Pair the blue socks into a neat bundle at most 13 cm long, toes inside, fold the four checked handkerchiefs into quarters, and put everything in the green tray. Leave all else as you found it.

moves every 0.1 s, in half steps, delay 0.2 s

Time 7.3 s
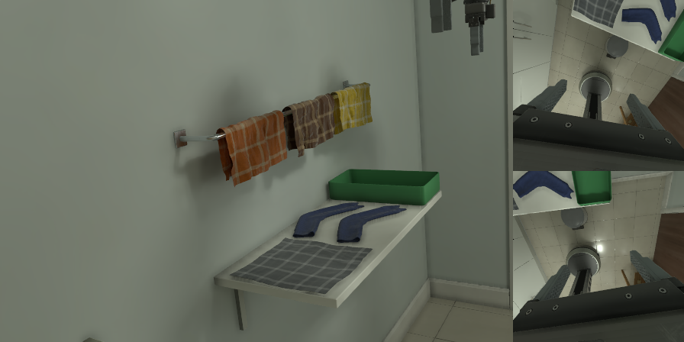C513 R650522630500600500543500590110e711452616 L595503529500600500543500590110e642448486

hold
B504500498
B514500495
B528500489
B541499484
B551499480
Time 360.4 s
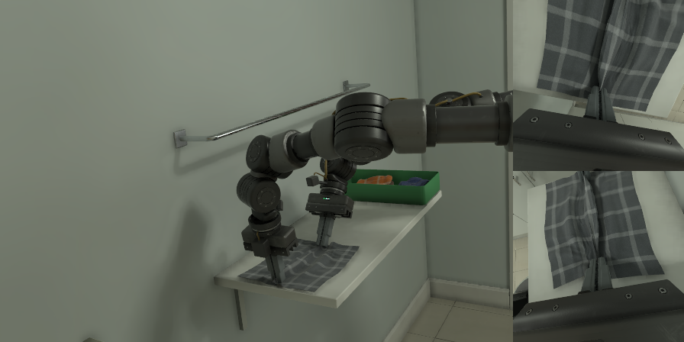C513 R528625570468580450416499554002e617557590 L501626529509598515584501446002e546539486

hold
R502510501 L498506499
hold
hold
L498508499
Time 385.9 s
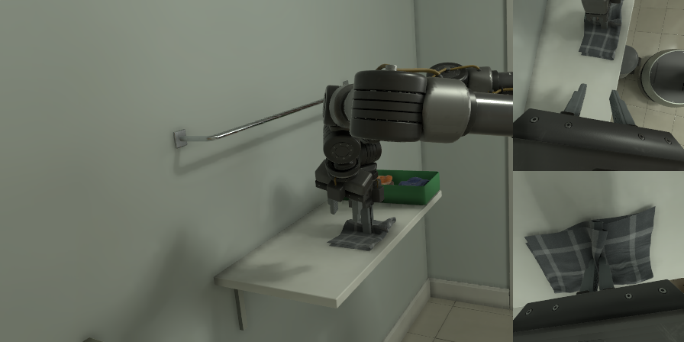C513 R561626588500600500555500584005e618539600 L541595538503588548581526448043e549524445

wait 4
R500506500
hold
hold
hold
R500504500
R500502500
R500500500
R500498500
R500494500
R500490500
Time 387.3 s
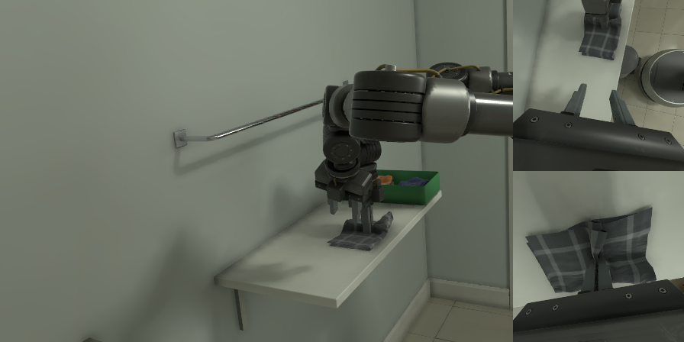C513 R561626588500600500554500584003e618539600 L541596539503588548581526448043e549524445

R502488501
R502486501
R500482500
R500478500
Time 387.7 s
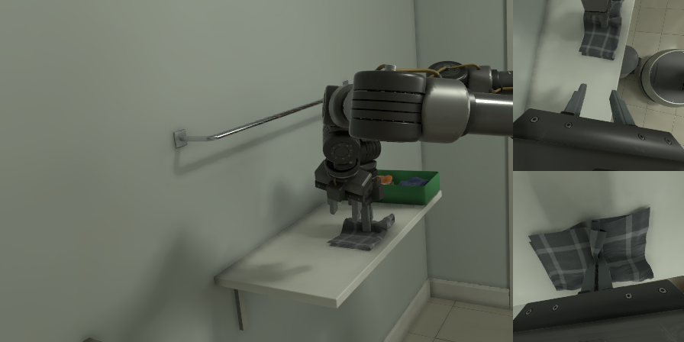C513 R561624588500600500554500584003e619537601 L541595539503588548581526448043e549524445

R500476500
R502474501
R500472500
R500472500
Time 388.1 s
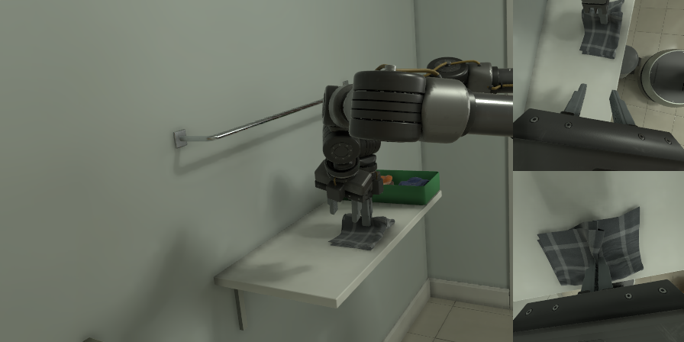C513 R561619588500600500554500584003e619534601 L541596539503588548581526448043e549524445

R500474500
R502476501
R500480500
hold
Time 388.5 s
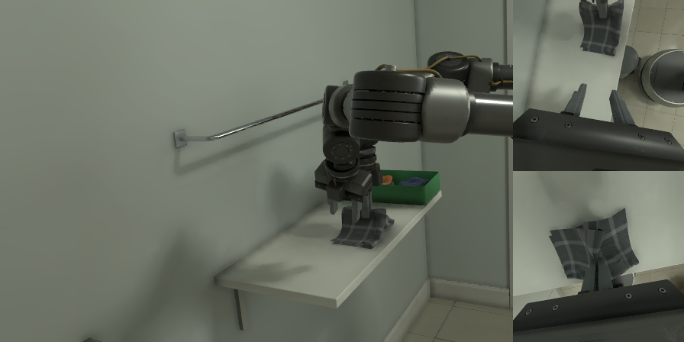C513 R561614588500600500554500584003e619531601 L541596539503588548581526448043e549524445

hold
hold
R502496501
R502490501500498500500
R499484502
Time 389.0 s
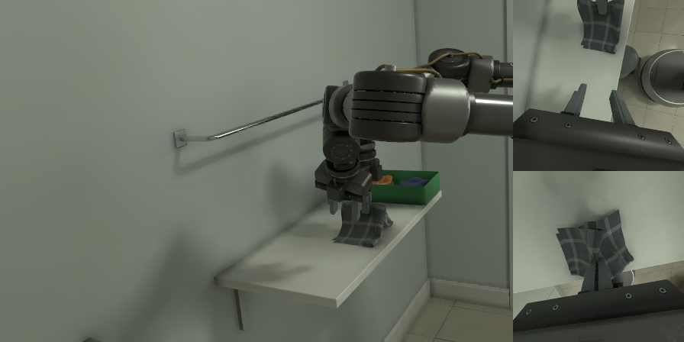C513 R561612588500600500554500584003e619530600 L541596539503588548581526448043e549524445

R499480502
R499476502
R498474503500498500500e505474496
R498474503e505472494
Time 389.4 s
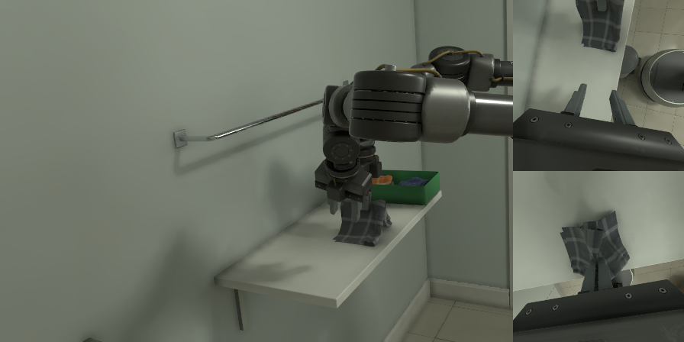C513 R561609588500600500554500584003e620528600 L541596539503588548581526448043e549524445

R499474504500496500500e503474492
R498476506500494500500e502484494
R497476508500490500500e502486494
R497476510500490500500e502484494
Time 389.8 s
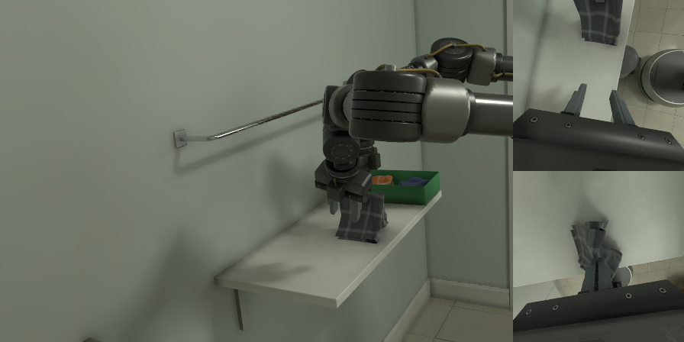C513 R560603589500600500552500586003e621522599 L541595539503588548581526448043e549524445

R497478510500490500500e504482495
R499480509500490500500
R500482510500492500500
R500486507500494500500
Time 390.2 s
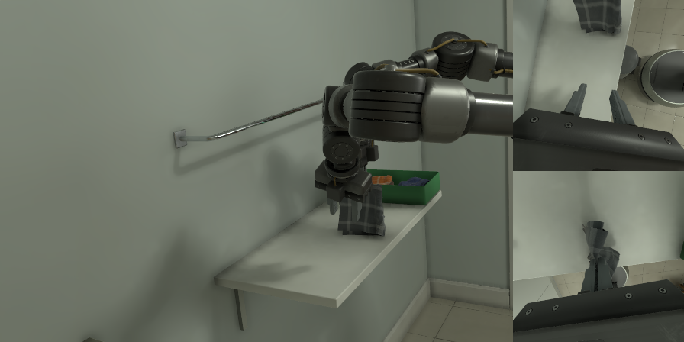C513 R559599591500600500546500589003e621520598 L541596539503588548581526448043e549524445

R500492507500496500500
R500496503
hold
hold
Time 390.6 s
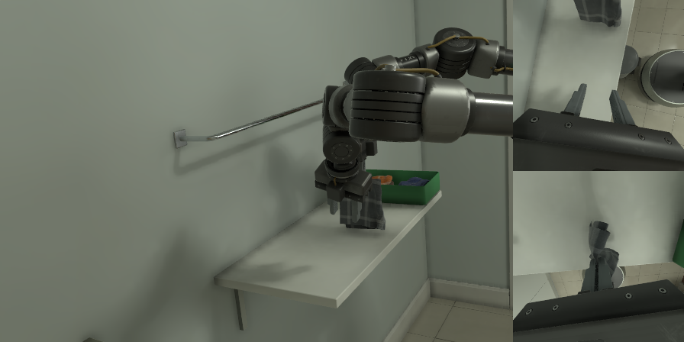C513 R559596592500600500542500591003e621518597 L541596539503588548581526448043e549524445

R500500500
hold
hold
hold
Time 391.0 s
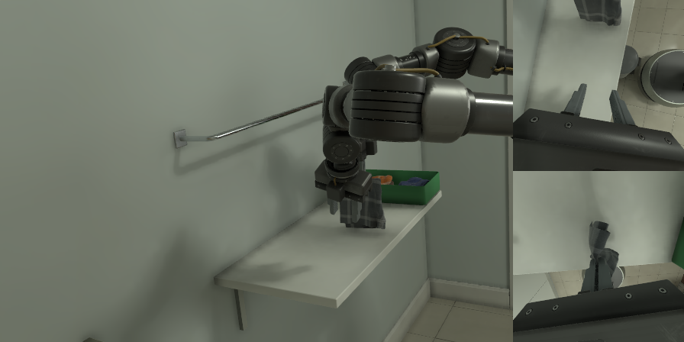C513 R559596592500600500542500591003e621518597 L541596539503588548581526448043e549524445

hold
hold
hold
hold
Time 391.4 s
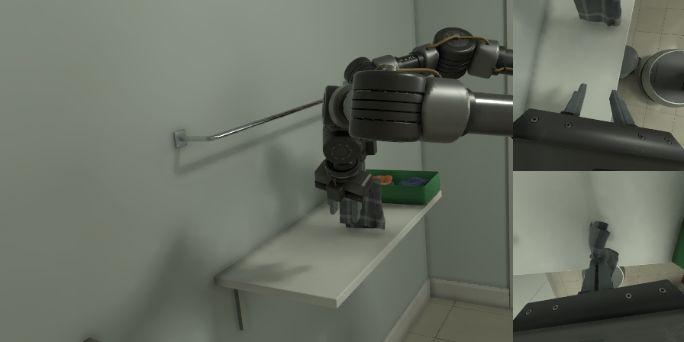C513 R559596592500600500542500591003e621518597 L541596539503588548581526448043e549524445

hold
R502494507500496500500
R505488514502490501500
R508482526503486502500
R511478533505482504500
R512474538504478505500
R512472541504476505500
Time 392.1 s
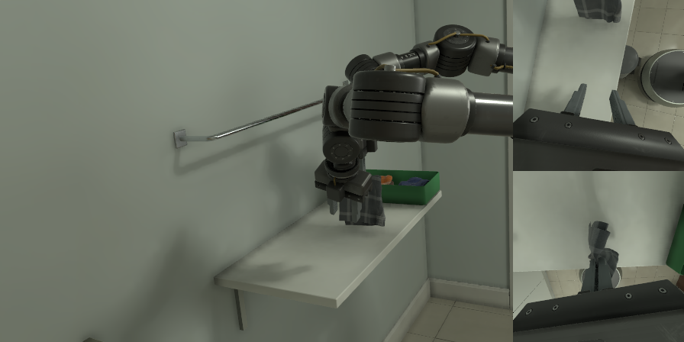C513 R560594596499600501535499594003e624515601 L541596538503588548581526448043e549524445

R513472544504474505500
R514472545505474504500
R515476543505474504500
R514480542506476505500
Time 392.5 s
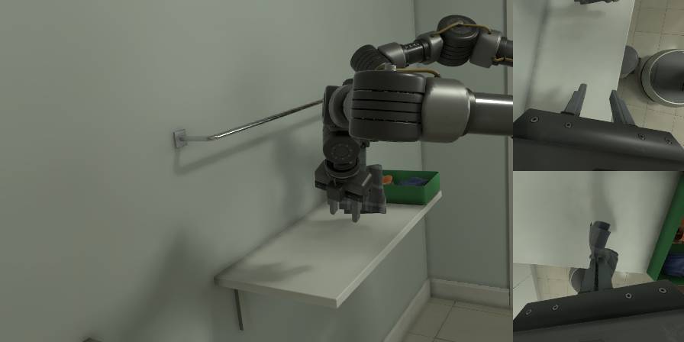C513 R563588604495600504518497598003e629509609 L541596539503588548581526448043e549524445

R513484544506476505500
R513486544506474505500
R513486544506476505500
R513488547508476506500
